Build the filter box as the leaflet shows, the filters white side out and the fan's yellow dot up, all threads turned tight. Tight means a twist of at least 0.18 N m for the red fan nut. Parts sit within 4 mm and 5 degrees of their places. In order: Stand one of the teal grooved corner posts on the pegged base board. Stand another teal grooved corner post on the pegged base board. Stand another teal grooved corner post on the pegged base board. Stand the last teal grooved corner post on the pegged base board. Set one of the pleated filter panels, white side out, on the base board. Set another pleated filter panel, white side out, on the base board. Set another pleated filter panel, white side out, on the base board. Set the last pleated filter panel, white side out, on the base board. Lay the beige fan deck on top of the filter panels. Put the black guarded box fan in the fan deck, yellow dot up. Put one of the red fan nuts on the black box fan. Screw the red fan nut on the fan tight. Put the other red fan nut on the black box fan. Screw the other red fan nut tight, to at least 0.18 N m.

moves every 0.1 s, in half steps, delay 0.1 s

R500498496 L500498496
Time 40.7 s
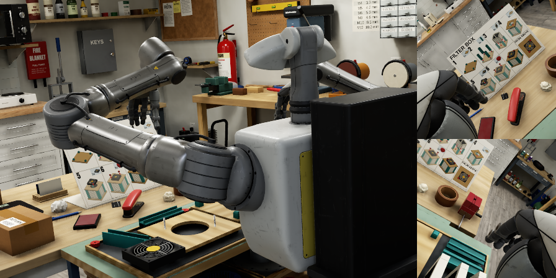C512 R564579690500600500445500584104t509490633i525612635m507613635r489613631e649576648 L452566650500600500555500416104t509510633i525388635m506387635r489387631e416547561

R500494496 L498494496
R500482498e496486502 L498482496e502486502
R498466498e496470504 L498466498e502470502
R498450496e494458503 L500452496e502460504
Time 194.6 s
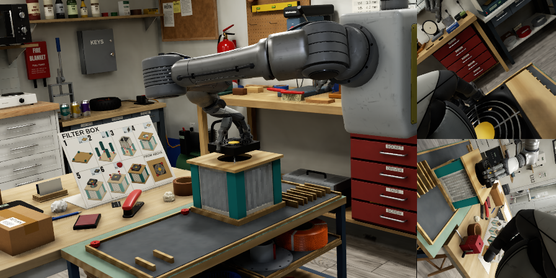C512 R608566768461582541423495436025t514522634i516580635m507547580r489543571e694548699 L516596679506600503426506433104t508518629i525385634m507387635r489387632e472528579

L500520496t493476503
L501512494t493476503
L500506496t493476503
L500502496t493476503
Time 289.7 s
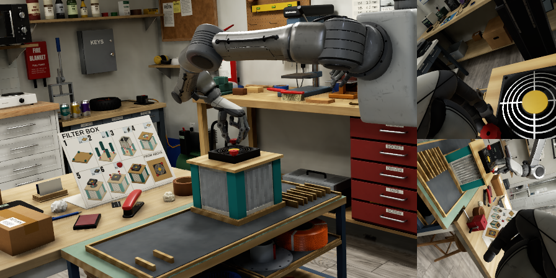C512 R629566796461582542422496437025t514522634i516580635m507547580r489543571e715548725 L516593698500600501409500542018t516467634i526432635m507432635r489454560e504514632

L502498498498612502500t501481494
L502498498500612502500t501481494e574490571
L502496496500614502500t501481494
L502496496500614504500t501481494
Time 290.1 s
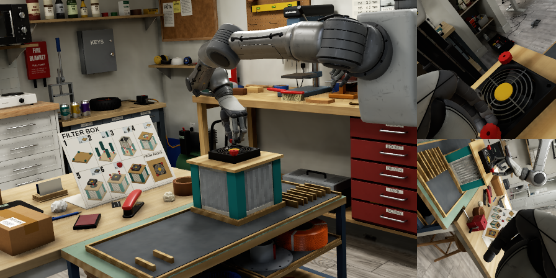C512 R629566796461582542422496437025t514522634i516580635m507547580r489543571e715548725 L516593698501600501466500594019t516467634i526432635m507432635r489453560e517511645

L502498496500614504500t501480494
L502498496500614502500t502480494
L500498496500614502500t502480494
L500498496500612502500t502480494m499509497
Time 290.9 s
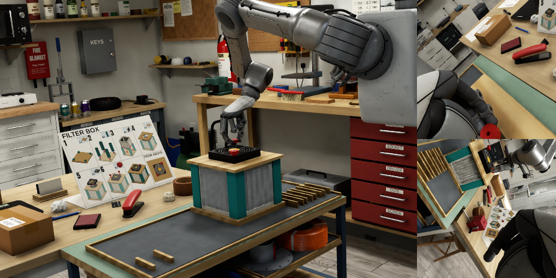C512 R629566796461582542422495437025t514522634i516580635m507547580r489543571e714548725 L517593698500600500595500530018t516467634i526433635m506432635r489453560e522485644

L501498494500610500500t501480493i498511496
L501498494500610500500t501480494e474458457
L498498496502612500500t501480494
L500498496500612500500t501480493e449482439
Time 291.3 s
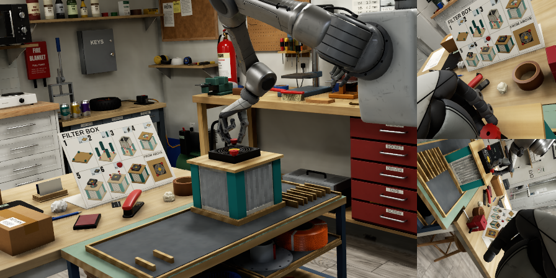C512 R629566796461582542423495437025t514522634i516580635m507547580r489543571e714548725 L517594698500600500588500452018t516467634i526433635m506432635r489453560e516476635

L499498494500612498500t501480493e434500428
L499498494502588498500t501490497i499505498m500505498
L498498496502544498500t500501500i500501500m500501500
L500498498502512500500i500499500m500499500
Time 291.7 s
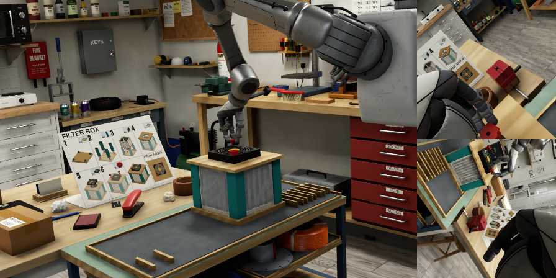C512 R628566795461582542422496437025t514522634i516580635m507547580r489543571e714548725 L516593697500600500546500411020t516468634i526432635m506432635r489453560e507475624

Lt500501500
L500498496m500499500
Lt500501500i500499500m500499500
Lt499504500i500495500m500495500
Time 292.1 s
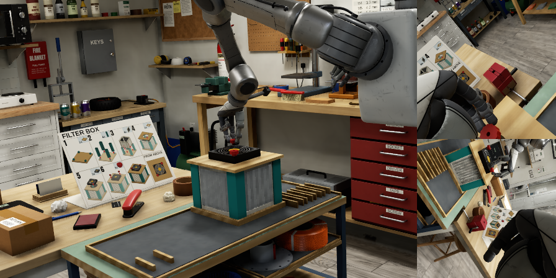C512 R629566796461582542422495437025t514522634i516580635m507547580r489543571e714548725 L516593697499600500546500411023t515469634i526430635m506430636r489453560e507475624

Lt499505500i499494500m500493500r500502505
Lm500496500
Lt500501500r500501506
L500498498500476500500r500501506
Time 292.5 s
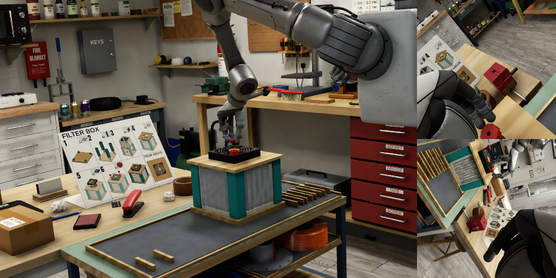C512 R629566796461582542422495437025t514522634i516580635m507547580r489543571e714548725 L516593697500600500546500411033t515474634i525425635m506424635r489455565e507475624

L500498498500434500500r500501505
L502498498500402500500e535520555
L502498498500390500500r500501502
L502496498500388500500
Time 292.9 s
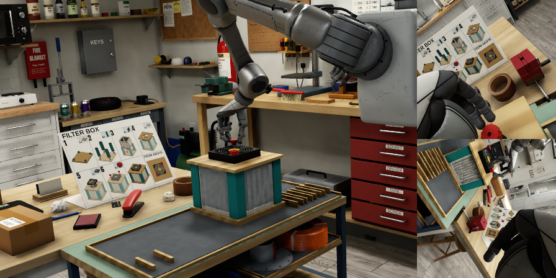C512 R629566796461582542422496437025t514522634i516580635m507547580r489543571e714548725 L516593698500600500587500451033t515474634i525424635m506425635r489456571e512478632

L502498498500388500500e543542560
L500500496500388500500
L500500496498388500500
L500498498498388500500
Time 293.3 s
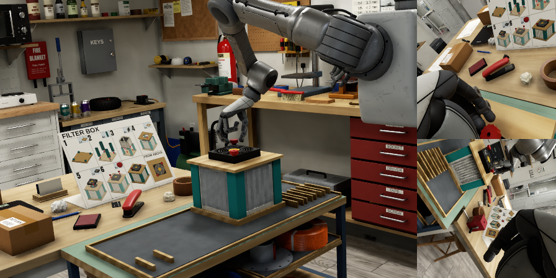C512 R629566796461582542422496437025t514522634i516580635m507547580r489543571e714548725 L516593698500600501596500529033t515474634i525424635m506425635r489457571e519487642

L500498498500388500500
L500500498500388500500
L500500498500390500500
L500500496500390500500
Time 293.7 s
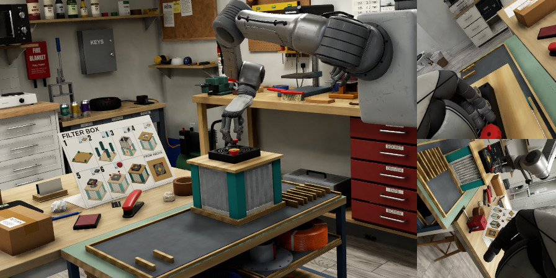C512 R629566796461582542422496437025t514522634i516580635m507547580r489543571e715548725 L517593698500600500546500589033t515474634i525424635m506425635r489457571e520501647

L498498496500390500500
L498500496500390498500
L498500496502390498500
L499500494502388500500e464542473
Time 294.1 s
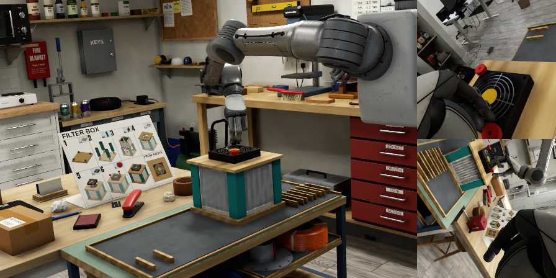C512 R629566796461582542422495437025t514522634i516580635m507547580r489543571e715548725 L516593698500600500469500595033t515474634i525424635m506425635r489457571e517514645

L499500494502388500500
L499500494502388500500
L499498494502390498500
L499498494502390498500
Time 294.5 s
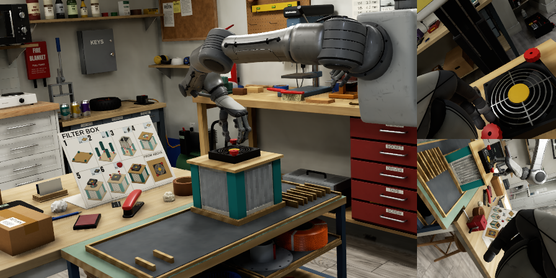C512 R629566796461582542422495437025t514522634i516580635m507547580r489543571e715548725 L516593698499600499411499545033t515474634i525424635m506425635r489457571e504516633

L498498496502388498500e432486409
L500498496502388498500t500497500i500503500m500504500
L501498494504388500500t501496500i500505500m500505500
L501496494504412500500t501496500i500505500m500505500
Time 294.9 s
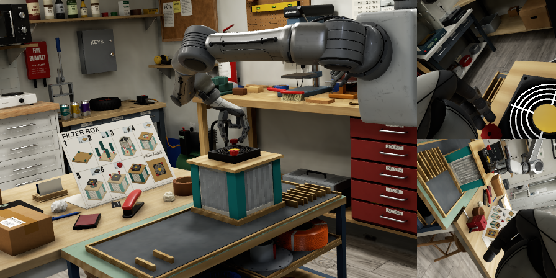C512 R629566796461582542422495437025t514522634i516580635m507547580r489543571e715548725 L516593698499600498405499468028t515471634i525427635m506428636r489457571e491511614

L500496496504454498500t501496500i500505500m500505500
Li500505500m500505500
Lt500501500i500505500m500500499
Lt500499500i500501500m500501499
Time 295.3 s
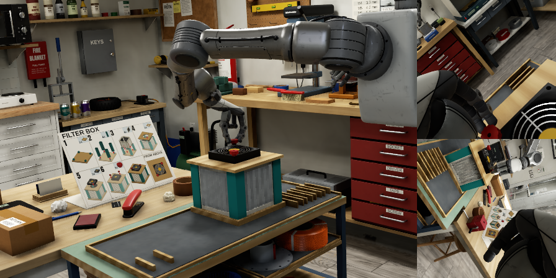C512 R629566796461582542422495437025t514522634i516580635m507547580r489543571e714548725 L516593698500600500414500449022t515470634i526432636m506432636r489457571e489510609

L498498496502524500500t501490498i499503499m500505498r500500498
L498500496500566502500t502483495i499506497m500508497r500500497
L500500496500600502500t501487497i499506498m500507498r500500497
L502500498500612500500t501487496i499508497m500508497r500500497
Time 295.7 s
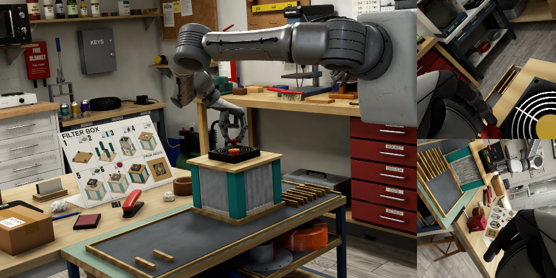C512 R629566795461582542422496437025t514522634i516580635m507547580r489543571e714548725 L516593698499600501401500487019t516467634i526432635m506432635r489457569e493513618

L502498498498614502500t501485496i499509498m500509497r500500497
L502498496498614502500t501483494i499510497m500510496r500500497
L502498496500612502500t501481494i498511497r500499497
L500498496500612504500t502480494i498510497r500499497
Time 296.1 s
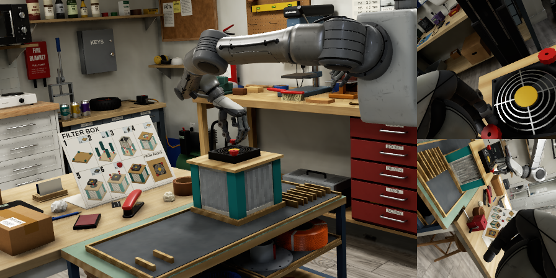C512 R629567796461582542422496437025t514522634i516580635m507547580r489543571e715548725 L516593698501600501421500561019t516468634i526433635m507433635r489456565e507517636

L500498496500614504500t502480494r500499497e570480569
L500498496498614504500t502480494r500499497
L500498496498614504500t502480494
L500498496500614504500t502480494r500499499
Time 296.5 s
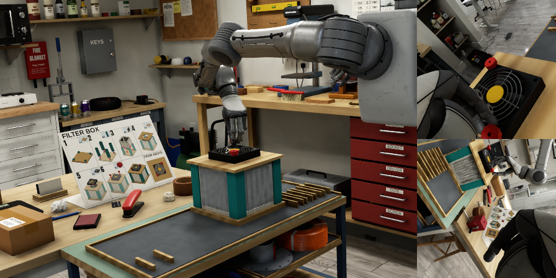C512 R629566796461582542422495437025t514522634i516580635m507547580r489543571e715548725 L516593698500600501489499599018t516468634i526433635m507433635r489455561e517510646

L498498496500614502500t502480494r500498499
L498498496500614502500t502480494
L498498496500612502500t502480494
L498498496500612502500t502480494e505434488
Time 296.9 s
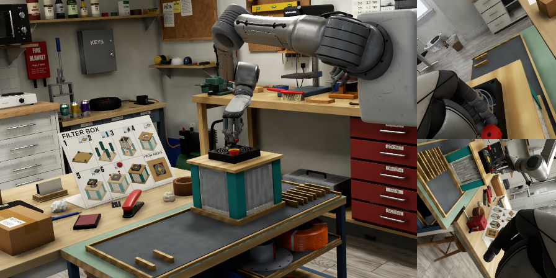C512 R629566796461582542422495437025t514522634i516580635m507547580r489543571e714548725 L516593698500600501564499577019t516468634i526433635m507433635r489453560e519497645

L498498496500612502500t502480493
L498498496500612502500t502480493
L500498496500610502500t502480493
L500498496502610500500t502480494
